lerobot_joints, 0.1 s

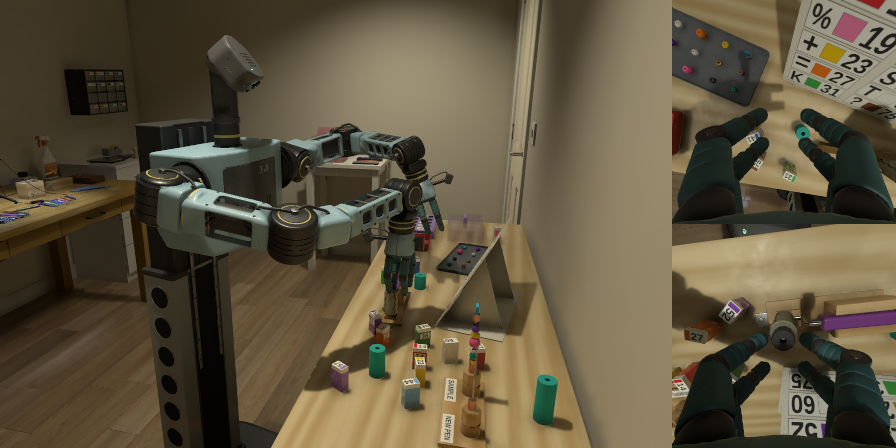R joints 77 -9 -78 67 -108 97 156, 446 118 97, 0 1 -100, -12 99 1, 32, tips 18 -24 131, 19 24 131, -19 24 131, -19 -24 131. L joints -12 96 17 124 -100 80 -31, 442 388 171, 32 13 -94, 38 -93 0, 33, tips 19 25 131, 19 -25 131, -19 -25 131, -19 25 131. Torso joints 656. Base. Camera 826 -926 575, -45 85 -28, 89 46 -1
{"right_j1.pos": 76.5, "right_j2.pos": -8.9, "right_j3.pos": -77.8, "right_j4.pos": 66.8, "right_j5.pos": -107.9, "right_j6.pos": 97.1, "right_j7.pos": 156.0, "right_grip.pos": 28, "right_thumb_x.pos": 18.5, "right_thumb_y.pos": -24.0, "right_thumb_z.pos": 131.1, "right_index_x.pos": 18.6, "right_index_y.pos": 23.8, "right_index_z.pos": 131.1, "right_middle_x.pos": -18.6, "right_middle_y.pos": 23.7, "right_middle_z.pos": 131.2, "right_ring_x.pos": -18.6, "right_ring_y.pos": -23.7, "right_ring_z.pos": 131.2, "left_j1.pos": -12.1, "left_j2.pos": 95.6, "left_j3.pos": 16.5, "left_j4.pos": 123.7, "left_j5.pos": -100.5, "left_j6.pos": 79.7, "left_j7.pos": -31.2, "left_grip.pos": 30, "left_thumb_x.pos": 18.6, "left_thumb_y.pos": 24.6, "left_thumb_z.pos": 131.3, "left_index_x.pos": 18.6, "left_index_y.pos": -24.8, "left_index_z.pos": 131.4, "left_middle_x.pos": -18.6, "left_middle_y.pos": -24.8, "left_middle_z.pos": 131.4, "left_ring_x.pos": -18.6, "left_ring_y.pos": 24.8, "left_ring_z.pos": 130.8, "t1.pos": 656.4, "forward.pos": 0.0, "left.pos": 0.0, "turn_left.pos": 0.0}

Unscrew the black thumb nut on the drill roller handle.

{"right_j1.pos": 76.4, "right_j2.pos": -8.9, "right_j3.pos": -77.9, "right_j4.pos": 66.8, "right_j5.pos": -107.9, "right_j6.pos": 97.0, "right_j7.pos": 155.9, "right_grip.pos": 21, "right_thumb_x.pos": 18.5, "right_thumb_y.pos": -18.0, "right_thumb_z.pos": 131.1, "right_index_x.pos": 18.6, "right_index_y.pos": 17.8, "right_index_z.pos": 131.1, "right_middle_x.pos": -18.6, "right_middle_y.pos": 17.7, "right_middle_z.pos": 131.2, "right_ring_x.pos": -18.6, "right_ring_y.pos": -17.8, "right_ring_z.pos": 131.2, "left_j1.pos": -12.1, "left_j2.pos": 95.7, "left_j3.pos": 16.5, "left_j4.pos": 123.7, "left_j5.pos": -100.5, "left_j6.pos": 79.7, "left_j7.pos": -31.2, "left_grip.pos": 30, "left_thumb_x.pos": 18.6, "left_thumb_y.pos": 24.8, "left_thumb_z.pos": 131.3, "left_index_x.pos": 18.6, "left_index_y.pos": -24.7, "left_index_z.pos": 131.6, "left_middle_x.pos": -18.6, "left_middle_y.pos": -24.7, "left_middle_z.pos": 131.6, "left_ring_x.pos": -18.6, "left_ring_y.pos": 24.9, "left_ring_z.pos": 131.6, "t1.pos": 656.4, "forward.pos": -0.1, "left.pos": 0.0, "turn_left.pos": 0.0}
